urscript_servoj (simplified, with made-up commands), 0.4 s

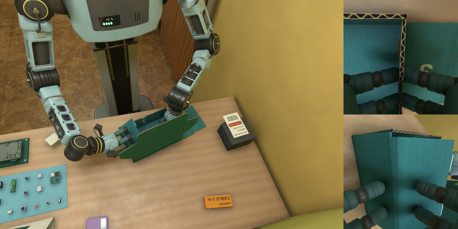R joints 5 18 -13 87 73 -85 -88, 402 -81 73, -9 81 -58, -7 58 81, 34, tips 19 -25 110, 19 25 109, -19 25 109, -19 -26 110. L joints 18 30 -52 103 31 -91 -33, 374 128 24, 2 1 -100, -11 99 1, 0, tips 19 6 107, 19 -7 107, -19 -6 107, -19 6 107. Torso joints 757. Base. Camera 767 -147 915, -43 28 -86, 39 92 11
right: servoj([0.0953, 0.3067, -0.2332, 1.5223, 1.2682, -1.4800, -1.5396])
right: rq_move(177)
right: set_thumb([0.019, -0.025, 0.110])
right: set_index([0.019, 0.025, 0.109])
right: set_middle([-0.019, 0.025, 0.109])
right: set_ring([-0.019, -0.026, 0.110])
left: servoj([0.3168, 0.5189, -0.8990, 1.7987, 0.5463, -1.5807, -0.5744])
left: rq_move(255)
left: set_thumb([0.019, 0.006, 0.107])
left: set_index([0.019, -0.007, 0.107])
left: set_middle([-0.019, -0.006, 0.107])
left: set_ring([-0.019, 0.006, 0.107])
set_torso([0.757])
set_base([0.000, 0.000, 0.0000])

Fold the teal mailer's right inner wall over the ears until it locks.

right: servoj([0.1301, 0.3265, -0.3829, 1.6782, 0.9414, -1.4904, -1.2834])
right: rq_move(175)
right: set_thumb([0.019, -0.026, 0.110])
right: set_index([0.019, 0.026, 0.110])
right: set_middle([-0.019, 0.025, 0.110])
right: set_ring([-0.019, -0.027, 0.111])
left: servoj([0.3158, 0.5191, -0.8997, 1.7963, 0.5443, -1.5758, -0.5744])
left: set_thumb([0.019, -0.004, 0.100])
left: set_index([0.019, 0.008, 0.094])
left: set_middle([-0.019, 0.009, 0.093])
left: set_ring([-0.019, -0.010, 0.093])
set_base([0.000, 0.000, -0.0001])
